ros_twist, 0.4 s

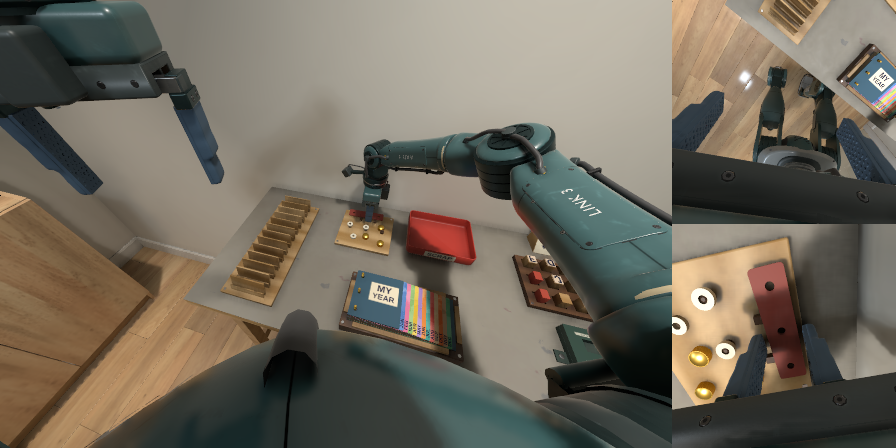R 607 -191 29, 0 0 -100, 93 -37 0, 36. L 321 145 400, 0 0 -100, 0 -100 0, 110. Base. Head -8 47. Camera 109 -11 527, 68 -10 -73, -14 -99 0

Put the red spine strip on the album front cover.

right_twist: {linear: {x: 0.000, y: 0.000, z: -0.001}, angular: {x: 0.00, y: 0.00, z: 0.00}}
right_gripper: {position: 0.018}
left_twist: {linear: {x: 0.000, y: 0.000, z: 0.000}, angular: {x: 0.00, y: 0.00, z: 0.00}}
left_gripper: {position: 0.110}
cmd_vel: {linear: {x: 0.000, y: 0.000}, angular: {z: 0.000}}
head: {pan: 0.00, tilt: 0.00}
